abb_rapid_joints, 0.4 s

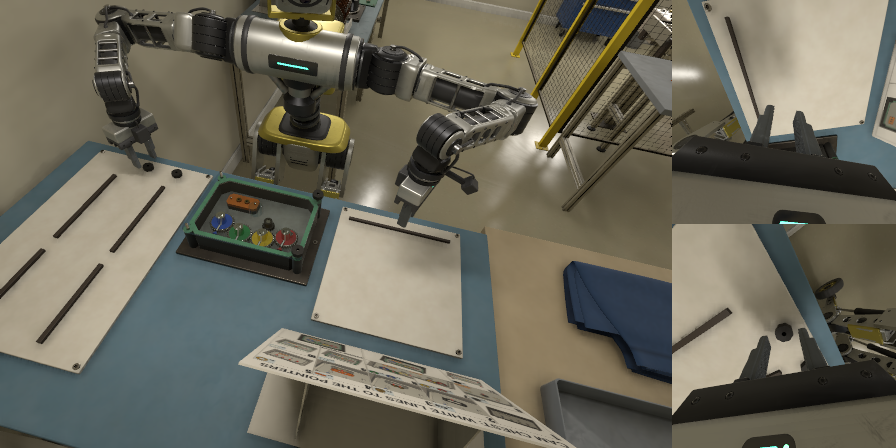R joints 119 106 -128 135 -102 89 -38, 251 -376 41, 0 0 -100, -94 35 0, 40. L joints 94 73 -83 116 96 -100 -72, 373 323 154, 0 0 -100, 90 -43 0, 28. Torso joints 407. Base. Camera 873 196 692, -63 -3 -77, -17 98 11
T_ROB_R: MoveAbsJ [119.1,106.1,-127.7,135.4,-102.1,88.9,-37.7], vmax, fine, tool0;
T_ROB_R: g_MoveTo 40.2;
T_ROB_L: MoveAbsJ [94.0,73.4,-82.5,116.1,96.0,-99.8,-72.0], vmax, fine, tool0;
T_ROB_L: g_MoveTo 28.1;
Set_torso [407.2];
Set_base [0.0,0.0,0.0];

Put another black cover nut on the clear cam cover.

T_ROB_R: MoveAbsJ [112.2,104.1,-126.9,134.2,-104.4,82.8,-34.9], vmax, fine, tool0;
T_ROB_L: MoveAbsJ [94.1,73.4,-82.5,116.1,96.1,-99.9,-71.9], vmax, fine, tool0;
Set_base [0.0,-0.1,0.0];
